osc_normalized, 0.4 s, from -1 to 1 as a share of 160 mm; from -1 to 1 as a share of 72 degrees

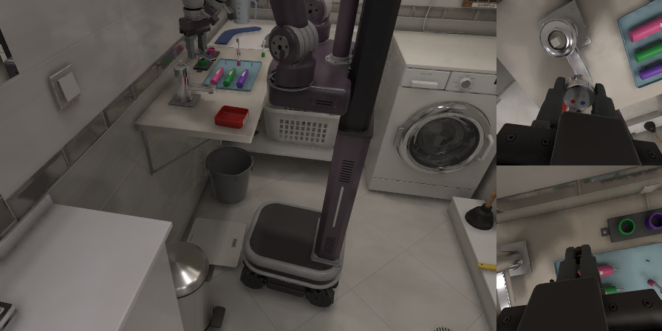R 505 -212 1055, 48 4 -88, 9 -100 0, 9. L 433 -4 1052, 3 -4 -100, -50 -86 2, 39. Base. Camera -89 1100 1491, 23 -76 -62, -96 -29 1

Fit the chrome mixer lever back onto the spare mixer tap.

[0.001, 0.000, 0.000, 0.000, 0.000, 0.000, 1.00, 0.342, 0.046, -0.028, 0.022, 0.023, 0.412, 0.39, 0.000, 0.000, 0.000]
